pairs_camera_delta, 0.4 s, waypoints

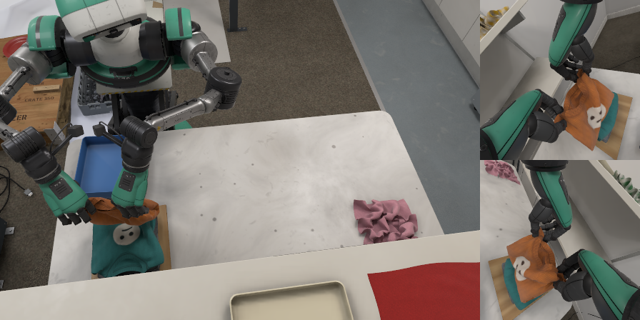R -384 121 904, -8 48 87, 69 66 -30, 0, tips 17 44 122, 23 58 126, 4 56 125, -12 51 122, -28 54 109. L -266 108 917, 3 45 89, 39 -83 40, 1, tips 16 -42 122, 22 -58 126, 4 -57 126, -13 -52 121, -28 -53 110. Base. Camera 1093, 2 -53 -85

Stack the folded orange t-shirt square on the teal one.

R: position x=-17 y=+6 z=+14 rotation rx=+0.0 ry=+0.1 rz=-0.2 thumb thumb_x=+2 thumb_y=+25 thumb_z=-13 index index_x=-3 index_y=-17 index_z=-7 middle middle_x=+1 middle_y=-8 middle_z=-4 ring ring_x=+0 ring_y=+0 ring_z=+0 | L: position x=-17 y=+4 z=+15 rotation rx=+0.0 ry=-0.3 rz=-0.4 grip=-1 thumb thumb_x=+3 thumb_y=-26 thumb_z=-13 index index_x=-2 index_y=+19 index_z=-8 middle middle_x=+0 middle_y=+10 middle_z=-5 ring ring_x=+0 ring_y=+0 ring_z=+0 little little_x=+0 little_y=+0 little_z=+0
